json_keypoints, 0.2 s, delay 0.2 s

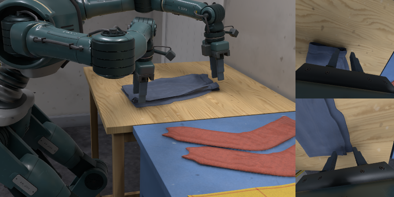R 343 -89 837, -5 17 -98, 30 -94 -18, 50. L 609 71 855, 15 -4 -99, 28 -96 8, 34. Base. Camera 358 -1168 1212, 1 94 -34, 100 0 2
{"right": {"points": [348.4, -110.3, 955.3, 332.2, -56.8, 843.6, 353.2, -122.1, 831.0]}, "left": {"points": [591.7, 76.7, 973.3, 617.0, 45.7, 857.0, 601.9, 97.3, 852.4]}, "base": [0.0, 0.0, 0.000]}

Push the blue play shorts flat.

{"right": {"points": [349.4, -109.8, 969.2, 333.7, -59.9, 855.8, 354.8, -125.5, 845.4]}, "left": {"points": [590.6, 85.6, 989.8, 614.0, 49.4, 874.7, 601.3, 101.5, 868.3]}, "base": [0.0, 0.1, 0.000]}
